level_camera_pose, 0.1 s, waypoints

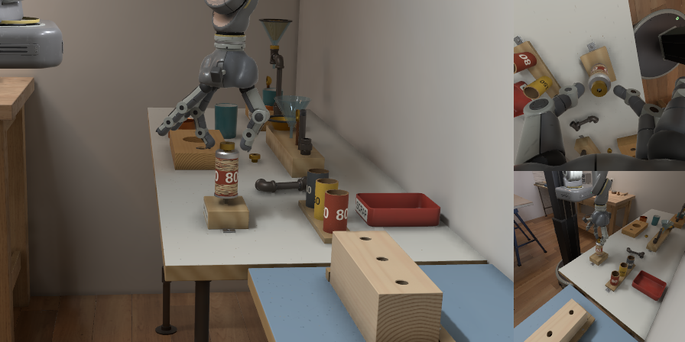R -46 340 1648, 0 100 0, -96 0 27, 51, tips 0 -39 175, 30 125 157, 0 36 178, -30 125 157. Camera 1330, 1 24 97, 100 -3 0
R488585662500600500404500527051t500500500i500500500m500500500r500500500

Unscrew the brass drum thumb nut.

R489585662500600500404500527047t500503500m500496500
